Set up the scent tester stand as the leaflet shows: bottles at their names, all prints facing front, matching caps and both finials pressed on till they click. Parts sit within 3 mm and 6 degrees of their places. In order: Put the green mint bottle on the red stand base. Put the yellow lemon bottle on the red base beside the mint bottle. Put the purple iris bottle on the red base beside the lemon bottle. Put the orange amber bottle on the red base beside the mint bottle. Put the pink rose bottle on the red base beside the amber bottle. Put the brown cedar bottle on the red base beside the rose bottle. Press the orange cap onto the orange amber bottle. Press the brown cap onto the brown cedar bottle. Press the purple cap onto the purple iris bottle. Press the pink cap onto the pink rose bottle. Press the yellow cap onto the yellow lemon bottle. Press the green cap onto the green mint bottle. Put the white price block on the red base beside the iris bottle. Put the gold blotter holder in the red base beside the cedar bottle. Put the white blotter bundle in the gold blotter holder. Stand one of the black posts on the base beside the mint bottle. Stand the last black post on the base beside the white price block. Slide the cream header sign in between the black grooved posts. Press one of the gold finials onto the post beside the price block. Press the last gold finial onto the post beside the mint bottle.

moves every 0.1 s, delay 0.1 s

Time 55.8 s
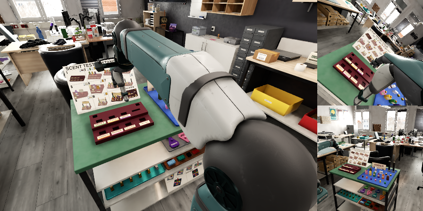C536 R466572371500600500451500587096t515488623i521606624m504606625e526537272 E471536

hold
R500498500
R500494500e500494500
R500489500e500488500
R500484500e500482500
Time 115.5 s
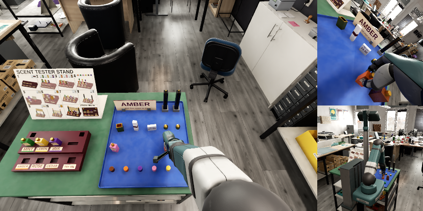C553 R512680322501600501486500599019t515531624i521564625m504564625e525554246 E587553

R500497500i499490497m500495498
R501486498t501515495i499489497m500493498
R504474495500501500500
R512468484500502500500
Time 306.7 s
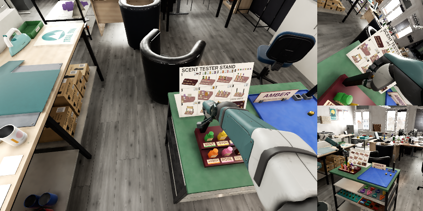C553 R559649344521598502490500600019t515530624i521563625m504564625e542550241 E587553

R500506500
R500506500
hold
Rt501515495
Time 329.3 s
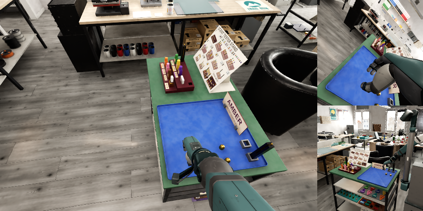C553 R529641297504600500494500600035t515522624i521572625m504572625e533531201 E587553

B509501516
R500500500
hold
hold
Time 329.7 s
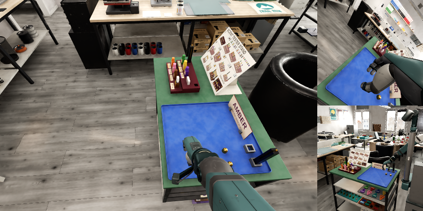C553 R529642297504600500494500600035t515522624i521572625m504572625e533531201 E587553

hold
hold
B501500500
B506500500
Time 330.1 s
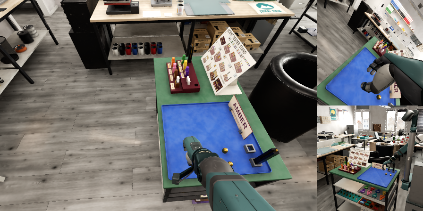C553 R529642297504600500494500600035t515522624i521572625m504572625e533531201 E587553

B515500500
B526500500
B536500498
B545500497
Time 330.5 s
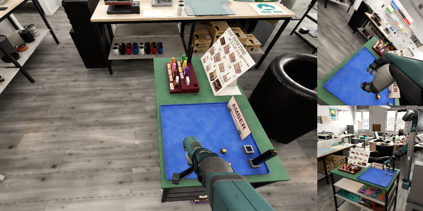C553 R530642297504600501494500600035t515522624i521572625m504572625e536531201 E587553

B553499498
B560499499
B565499501
B569500503
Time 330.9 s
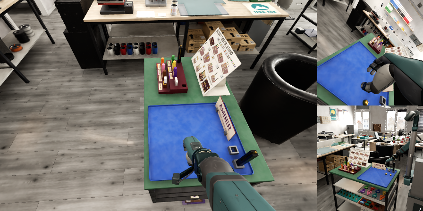C553 R530642297504600500494500600035t515522624i521572625m504572625e533531201 E587553

B571500504
B571500504
B570500503
B567500503
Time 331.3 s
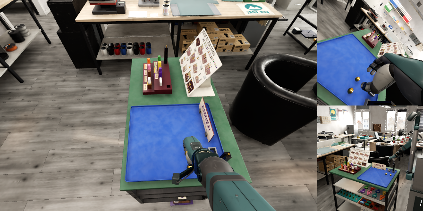C553 R529642297504600500494500600035t515522624i521572625m504572625e533531201 E587553

B562500503
B556500503
B550500503
B541500502
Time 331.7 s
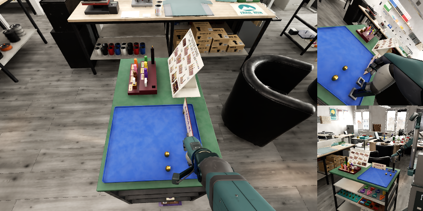C553 R529642297504600500494500600035t515522624i521572625m504572625e535531201 E587553

B532500502
B521500501
B511500501
hold
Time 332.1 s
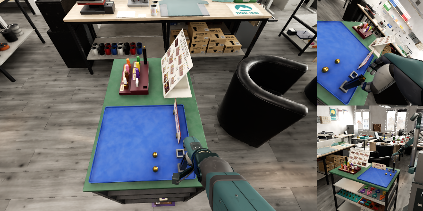C553 R529642297504600500494500600035t515522624i521572625m504572625e532531201 E587553

hold
hold
hold
R498506502500501502500 B500500500
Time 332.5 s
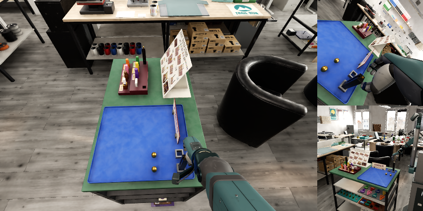C553 R529642297504600500494500600035t515522624i521572625m504572625e533531201 E587553

R495513503500503503500
R495519503
R498521501
R499521499
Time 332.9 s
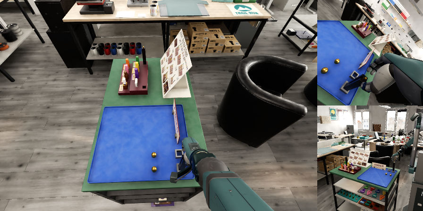C553 R528646298501600500497500600035t515522624i521572625m504572625e533532206 E587553

R500518499
R500511500
hold
hold
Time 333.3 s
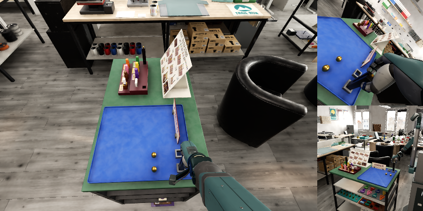C553 R528653298501600500497500600035t515522624i521572625m504572625e533534212 E587553

hold
Rt500512500i500489500m500488500
hold
Rt500505500i500495500m500496500
